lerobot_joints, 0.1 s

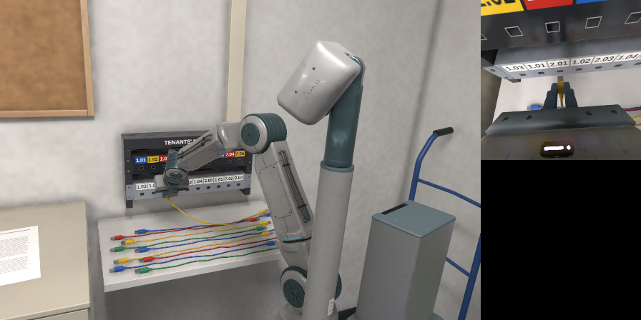R joints -2 25 9 99 -59 25 73, 709 35 132, 68 -20 -71, -28 -96 0, 13. Torso joints 373. Base. Camera -416 627 660, 74 -61 -30, -62 -78 5
{"j1.pos": -1.9, "j2.pos": 24.8, "j3.pos": 9.2, "j4.pos": 99.1, "j5.pos": -58.5, "j6.pos": 25.2, "j7.pos": 73.1, "grip.pos": 12, "t1.pos": 372.9, "forward.pos": 0.0, "left.pos": 0.0, "turn_left.pos": 0.0}

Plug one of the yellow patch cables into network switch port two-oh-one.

{"j1.pos": -1.3, "j2.pos": 25.5, "j3.pos": 9.7, "j4.pos": 98.0, "j5.pos": -57.8, "j6.pos": 25.5, "j7.pos": 71.9, "grip.pos": 0, "t1.pos": 372.9, "forward.pos": 0.0, "left.pos": 0.0, "turn_left.pos": 0.0}
